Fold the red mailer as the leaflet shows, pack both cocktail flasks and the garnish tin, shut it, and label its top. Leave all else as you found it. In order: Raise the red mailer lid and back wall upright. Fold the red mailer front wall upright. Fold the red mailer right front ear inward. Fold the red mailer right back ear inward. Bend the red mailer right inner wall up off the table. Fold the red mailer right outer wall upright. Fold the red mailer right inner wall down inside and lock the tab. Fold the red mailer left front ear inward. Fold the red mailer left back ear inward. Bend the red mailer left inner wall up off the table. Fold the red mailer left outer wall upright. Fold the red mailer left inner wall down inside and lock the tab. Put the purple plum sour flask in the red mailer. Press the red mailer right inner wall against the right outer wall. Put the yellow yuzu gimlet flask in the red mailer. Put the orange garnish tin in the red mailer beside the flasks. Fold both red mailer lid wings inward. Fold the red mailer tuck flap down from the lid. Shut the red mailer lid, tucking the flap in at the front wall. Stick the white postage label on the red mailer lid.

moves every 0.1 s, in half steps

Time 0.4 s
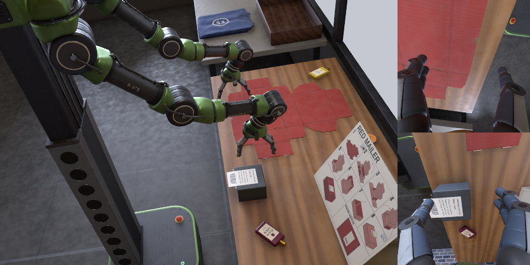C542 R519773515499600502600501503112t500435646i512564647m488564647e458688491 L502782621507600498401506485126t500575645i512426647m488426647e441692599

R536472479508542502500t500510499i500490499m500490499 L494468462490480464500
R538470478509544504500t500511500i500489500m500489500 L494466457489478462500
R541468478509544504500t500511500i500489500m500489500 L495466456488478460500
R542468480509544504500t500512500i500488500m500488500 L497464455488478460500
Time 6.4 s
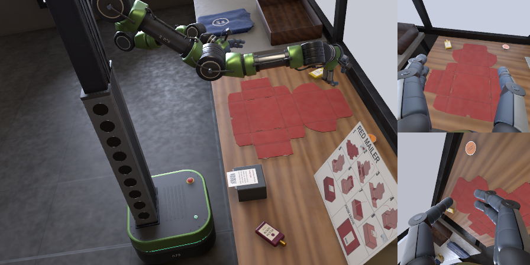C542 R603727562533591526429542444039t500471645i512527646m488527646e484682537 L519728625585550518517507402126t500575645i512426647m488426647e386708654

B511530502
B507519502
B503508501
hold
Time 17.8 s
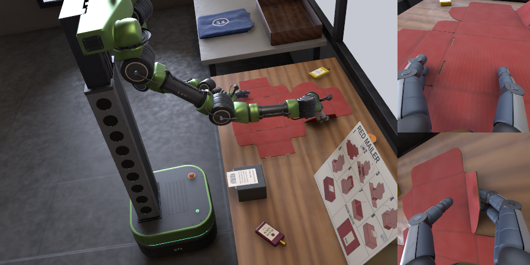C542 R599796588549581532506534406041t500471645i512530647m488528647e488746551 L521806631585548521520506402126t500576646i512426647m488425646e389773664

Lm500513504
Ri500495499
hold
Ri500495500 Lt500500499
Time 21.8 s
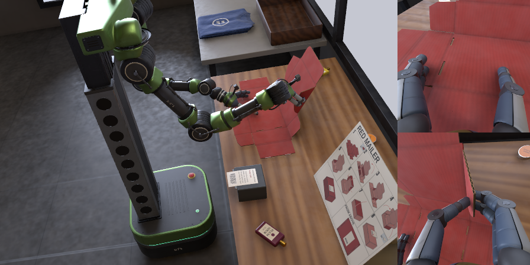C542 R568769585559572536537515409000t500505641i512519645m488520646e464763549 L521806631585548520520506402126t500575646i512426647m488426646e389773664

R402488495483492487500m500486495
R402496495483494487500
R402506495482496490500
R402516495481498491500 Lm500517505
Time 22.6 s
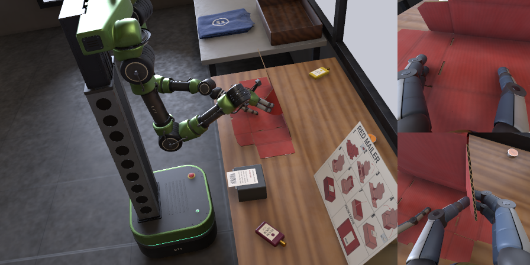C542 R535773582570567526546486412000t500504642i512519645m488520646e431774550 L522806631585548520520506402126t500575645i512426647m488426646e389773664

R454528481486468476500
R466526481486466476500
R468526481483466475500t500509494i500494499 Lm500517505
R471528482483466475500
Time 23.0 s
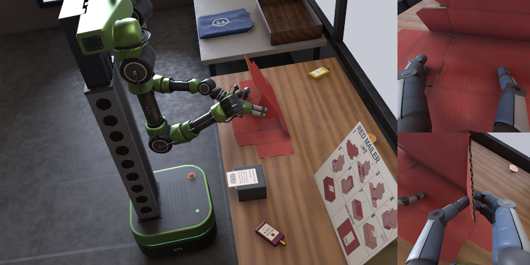C542 R529778579573558535560470426000t500504642i512519645m488519646e421775549 L521806631586548520519506402126t500575645i512426647m488426647e389773664

R474528483482468473500 L497522499
R475528482482468473500
R477528484479470473500
R478530483479470473500t500510494i500493499
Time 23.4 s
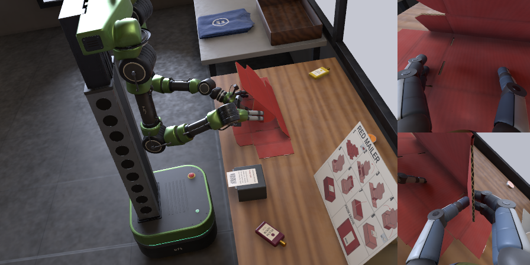C542 R525782576575549544566451443000t500504642i512520645m488519646e415774550 L521806631586548520519506402126t500575645i512426647m488426647e389773664

R482526485482476478500 Lm500517504
R489516490489486485500 Lt500495502
R499502498499500498500
R510490506509514511500t500511493
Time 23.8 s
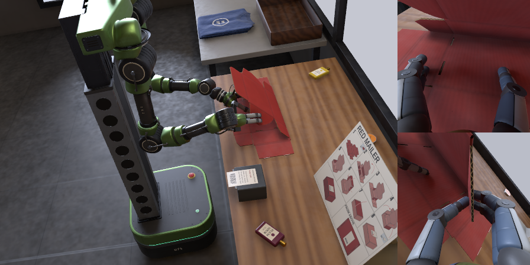C542 R523785575575546548566443451000t500504642i512520646m488519646e411774551 L521806631586548519519506402126t500576645i512426647m488427647e389773664

R519478512517524518500 Lm500516505
R525474515520530523500 Lt500495503
R529472518521530525500
R533472518521530525500
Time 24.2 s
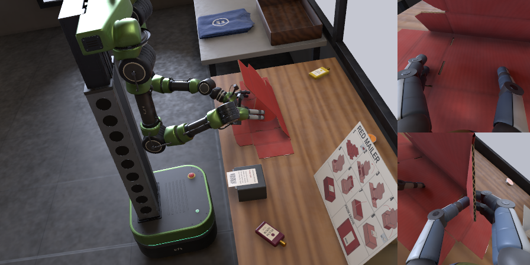C542 R527780577576551540562459433000t500504641i512520646m488519646e415774550 L521806630586548519518506402126t500575646i512426647m488427647e389773664

R538470517522530526500
R543470519521528527500
R551470519521528527500 Lt500496501
R556470520522528526500 Lm500515505
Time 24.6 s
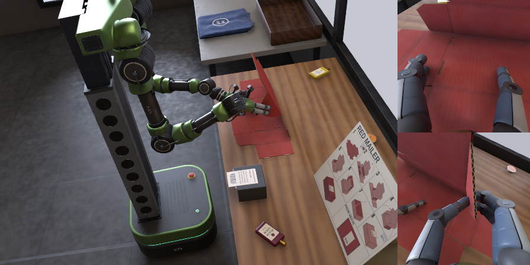C542 R534774580574558533554478419000t500504641i512520646m488519646e424774549 L521806630586548519518506402126t500575646i512426647m488427647e389773664

R564472523521530525500
R574472524523532524500
R584476525520532523500
R590482524518530519500 Lm500515504
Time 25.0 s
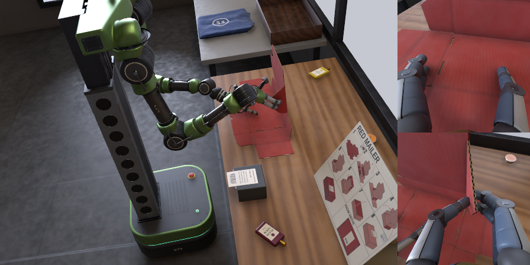C542 R547769584571565527539496408000t500505641i512520647m488519646e437773550 L521806630586548519519506402126t500575646i512426647m488427647e389773664

R595490523514526520500
R596496522511524519500
R583500519506518515500 Lm500514504
R551502512505512509500
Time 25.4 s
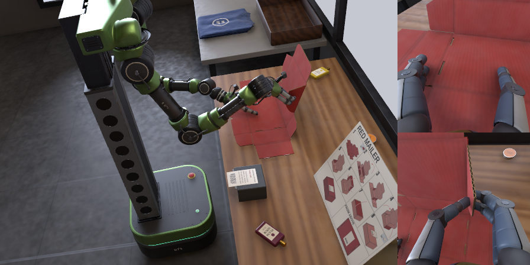C542 R562768587567571521526504404000t500505641i512520647m488519646e452769552 L521806630586548519519506402126t500575646i512426647m488427647e389773664

hold
Rt500511493i500491497 Lt500497501
hold
hold
Rt500506496i500495498m500492498 Lt500491500i500508500m500512501
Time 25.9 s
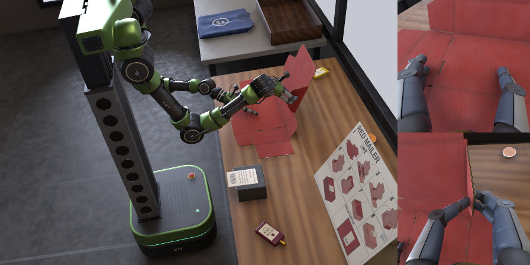C542 R564768587567572521524505403000t500505641i512520647m488520646e454768552 L521806630586548519519506402126t500575645i512426647m488427647e389773664

Rt500501500i500499500m500499500 Lt500487500i500512500m500513500
Rt500499500i500501500m500501500 Li500511500
Rt500497500i500503500m500502500 Lt500484502i500511500m500516502
Rt500496500i500503500m500503500 Lt500482503i500511500m500519503
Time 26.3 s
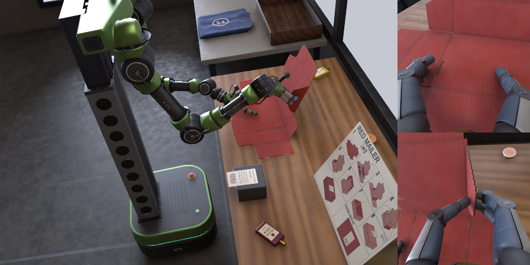C542 R564768587567571521524505403003t500503641i512523647m488523646e454768552 L522806630586548519518506402118t500570643i512441647m488427643e389773664

Rt500488502i500506500m500506500 Lt500482502i500511499m500519503
Rt500473504i500515499m500515500 Lt500483502i500511500m500520503
Rt500473504i500515499m500516500 Lt500483502i500512500m500519503
Rt500480502i500511499m500514499 Lt500483502i500512500m500519503
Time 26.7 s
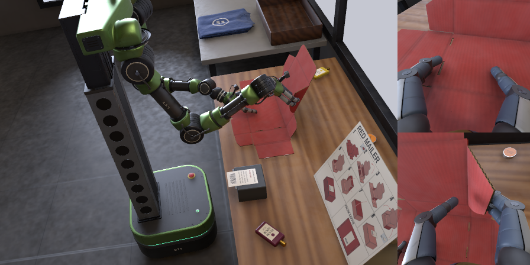C542 R564768587567571521525505403043t500478645i512537647m488539647e454768552 L522806630586548519519506402099t500560644i512455647m488432644e389773664

Ri500501500m500508500 Lt500484502i500512500m500519503
Rt500496500i500495500m500504499 Lt500485501i500511500m500519503
Rt500498500i500493500m500499500 Lt500486501i500505500m500519503
Ri500492500m500493500 Lt500487501i500505500
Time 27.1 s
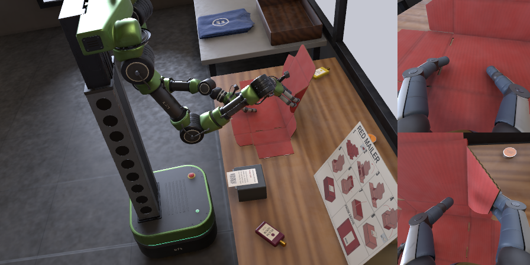C542 R564768587567571521525506403051t500472645i512536647m488544646e454768552 L521806630586548519519507402085t500552645i512466647m488434644e389773664

Ri500493500m500490501 Lt500487501m500519503
Ri500493499m500489500 Lt500487500
Ri500494499m500491500 Lm500507502
Ri500495499m500493500 Lt500488500m500506502
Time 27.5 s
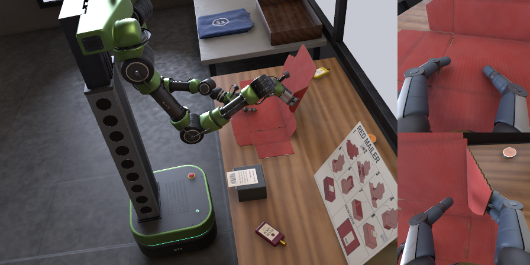C542 R564768587567571521524506403044t500472645i512531646m488533646e454768552 L522806630586548520519507402077t500546645i512468647m488435644e389773664

Ri500496500m500494500 Lt500488500
Rm500494500 Lt500488500m500506502
Ri500498500 Lt500496500i500504500m500510503
Ri500499500 Lt500483497i500514497m500522503
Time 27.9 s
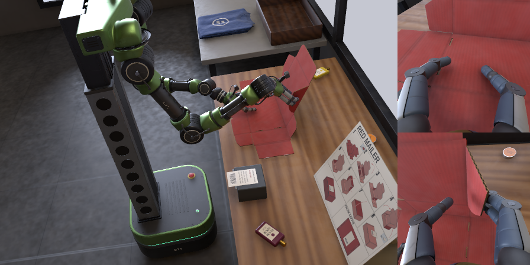C542 R564768587567571521525506403041t500472645i512529646m488530647e454768552 L522806630586548520519507402073t500542645i512470647m488434645e389773664

Ri500501500 Lt500470493i500522494m500533503
Lt500465489i500523492m500538501
Ri500502500 Lt500473490i500514495m500541499
R495494496i500502500 L498502497t500487496i500504499m500539498
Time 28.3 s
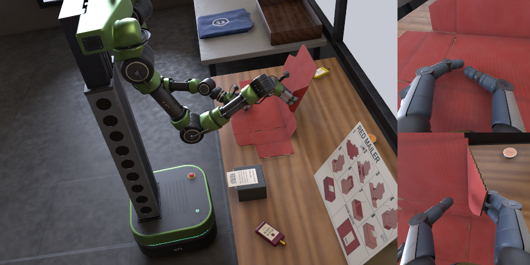C542 R563768588567571521525505403042t500472645i512530646m488530647e454768552 L521806632585548523520511403022t500506635i512493640m488443646e389773664

R481480483 L500468496t500524509i500476506m500531500
R480478482i500499500 L500462496i500476507m500530499
R484482489i500497500 L501466497i500480505m500518499
Rm500499499 Lm500502501
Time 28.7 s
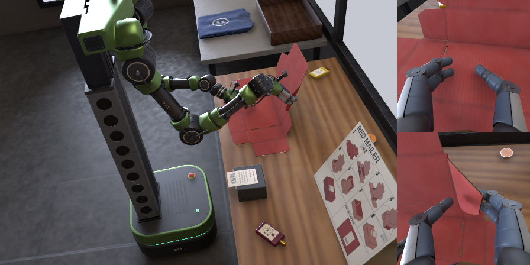C542 R561765585567571521525506403040t500472645i512529646m488528647e453769552 L522801631584550520518508402041t500531645i512470647m488476645e389773664

Rm500502500 Lm500495501
Lm500492501
hold
R496496498 L500494500
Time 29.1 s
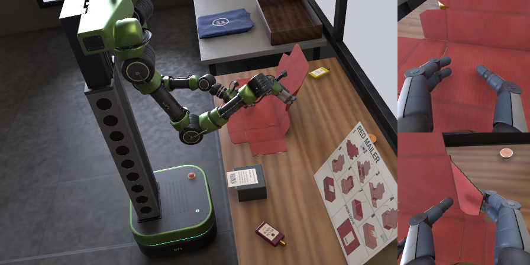C542 R561765585567571521525506403040t500472645i512528646m488529647e453768552 L521801631585550520518507402047t500533645i512469647m488469646e389773664

R491492496 L498486501
R484490481501500506500 L500476523501504509500
R480490458506502515500 L500470556500510521500
R485500439512506525500 L500472583501516530500
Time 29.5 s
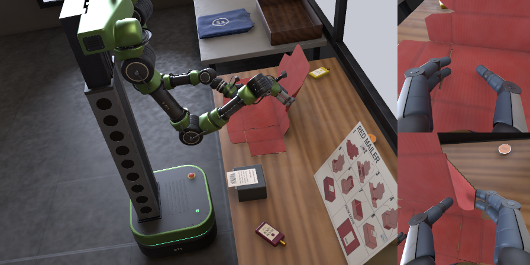C542 R558763581563574522523509403041t500472645i512528646m488530647e453768550 L521797637581556517514509401047t500533645i512469647m488469646e389773662

R496516430515508533500 L501480597501520537500
R505530430518510538500m500498500 L500490602500520539500
R510534429519510540500 L502494606500520539500
R510536429519510540500 L501496608503520540500
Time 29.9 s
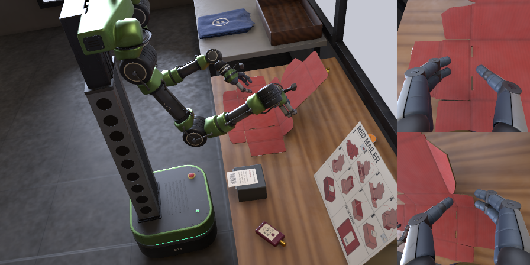C542 R559769568546584528514524404040t500472645i512528646m488528647e459766545 L521796655567574507499510400047t500533645i512468647m488469646e399774658

R510534429518510538500 L501496608503520540500
R515536435519510537500 L500496607501518541500
R528538444521512536500 L500496607501518541500
R548540463525514534500 L501498585501514534500
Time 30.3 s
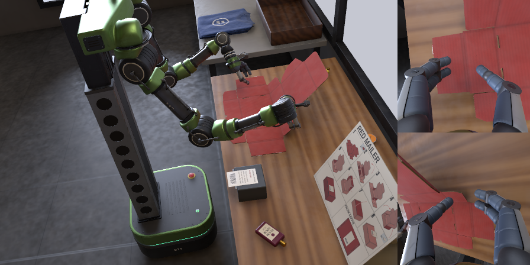C542 R562775558529589536502537407040t500472645i512528646m488528647e466762539 L521796671551586501486509401047t500533645i512468647m488469646e417773663

R571542482528516528500 L501498548
R583548500530516524500 L498500517
R588554511530518520500
R573566527524514514500
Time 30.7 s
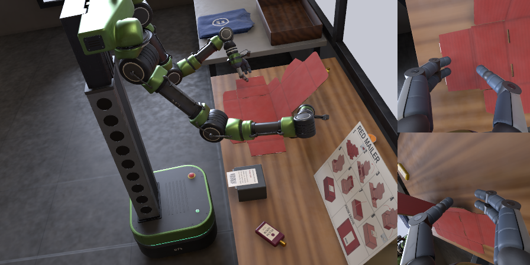C542 R578785557518584551484554417040t500472645i512528646m488528647e479752535 L521796677543590499482508402047t500533645i512468647m488469646e424772666

R551578544514510508500
R527570547
R511546535
R503520517
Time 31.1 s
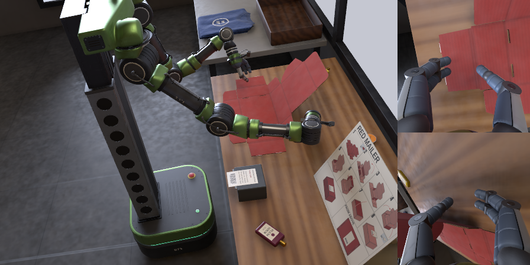C542 R583795564517582555480557420040t500472645i512528646m488528647e486746536 L521796677543590500482508402047t500533645i512468647m488469646e424772666

hold
hold
hold
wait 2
R496498500
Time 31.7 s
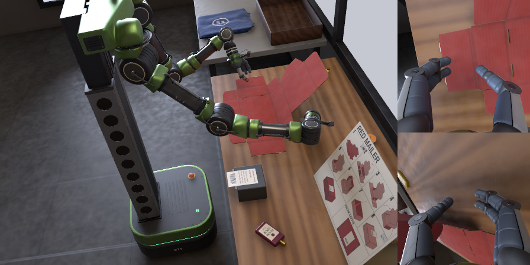C542 R583796564517582554480557420040t500472645i512528646m488528647e486746536 L521796677543590500482508402047t500533645i512468647m488469646e424772666

R495496499 L500500500
hold
hold
hold
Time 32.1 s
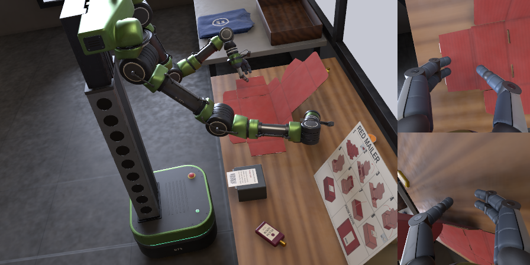C542 R583796564517582554480557420040t500472645i512528646m488528647e485747536 L521796677543590500482508402047t500533645i512468647m488469646e424772666

R475502524500502500500 L485522514500504500500
R452504549501506502500 L471544526500508500500
R444504570504506507500 L468554528500508500500
R451500579508504509500 L477546520500506500500
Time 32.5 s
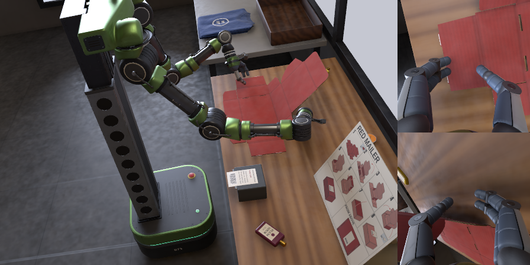C542 R576797573517582555477557421040t500472645i512528646m488528647e477754540 L518803681543590498478508403047t500533645i512468647m488469646e421773666

R472500586512500516500 L487538510
R485500592516496523500 L496532505
R496500600521496527500 L497528502
R495498603521496527500 Lt500500501
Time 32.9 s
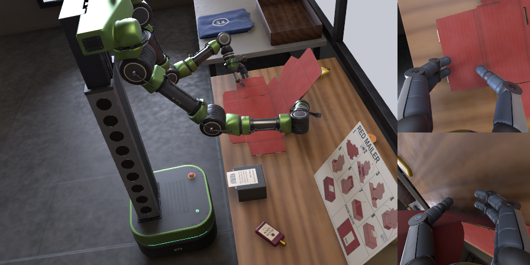C542 R572797589505577563470561427040t500472645i512528646m488528647e478754546 L517805681544590497477508403047t500532644i512468647m488468646e420773666

R492494574514498520500 Lm500500501
R487488538 Lt500501502
R478480510
R467472503500498500500
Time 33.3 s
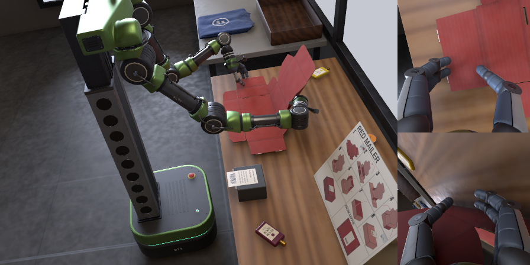C542 R570795596499575567466562430040t500471645i512528646m488528647e479753548 L517805681544590496477507403047t500532645i512468647m488468646e420773666

R459470505496488498500 Lt500501502m500500502
R455470510491478493500
R454474516485472490500
R449480520478472490500 Lt500502502
